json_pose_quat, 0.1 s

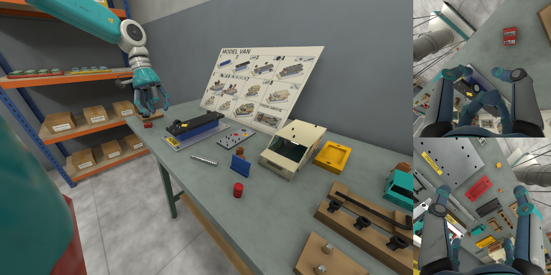R 354 -276 254, 0 0 -100, 0 100 0, 126, tips 0 -73 123, 72 0 123, 0 72 123, -72 0 123. L 365 484 83, -2 -33 -94, 6 94 -34, 0, tips 0 30 123, 30 0 123, 0 17 79, -32 0 123. Base. Head 42 32. Camera 143 60 251, 64 56 -53, 66 -75 0
{"right": {"position": [0.354, -0.276, 0.254], "rotation": [0.001, 0.000, 1.000, -0.002], "gripper": 0.126, "thumb": [0.000, -0.073, 0.123], "index": [0.072, 0.000, 0.123], "middle": [0.000, 0.072, 0.123], "ring": [-0.072, 0.000, 0.123]}, "left": {"position": [0.365, 0.484, 0.083], "rotation": [0.005, -0.031, -0.985, 0.170], "gripper": 0.000, "thumb": [0.000, 0.030, 0.123], "index": [0.030, 0.000, 0.123], "middle": [0.000, 0.017, 0.079], "ring": [-0.032, 0.000, 0.123]}, "base": [0.000, 0.000, 0.000], "head": [0.725, 0.557]}

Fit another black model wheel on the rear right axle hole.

{"right": {"position": [0.354, -0.276, 0.253]}, "left": {"position": [0.369, 0.517, 0.084], "rotation": [-0.001, -0.034, -0.999, 0.012], "index": [0.030, 0.000, 0.122], "middle": [0.000, 0.018, 0.079]}}
